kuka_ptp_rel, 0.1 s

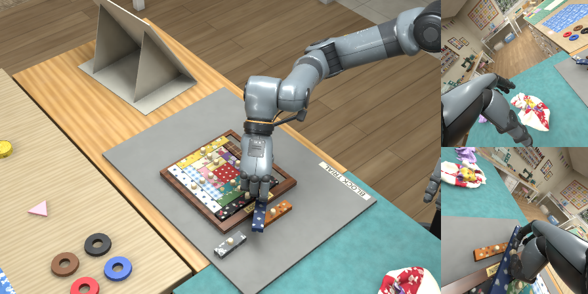R joints 8 55 5 111 66 -73 -8, 564 -378 70, 6 3 -100, 90 44 7, 1, tips 17 32 107, 25 56 109, 6 44 64, -13 41 57. L joints 101 49 -62 99 -104 94 -110, 504 -30 287, 0 0 -100, -100 0 0, 96, tips 17 13 122, 29 -106 123, 6 -107 125, -18 -107 121. Torso joints 653. Camera 1352 81 1114, -58 -41 -70, -58 81 0

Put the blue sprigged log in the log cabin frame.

R: PTP_REL {A1 -1.35, A2 1.30, A3 3.28, A4 -2.18, A5 7.27, A6 -3.94, A7 -9.83}
R: GRIP(0.1)
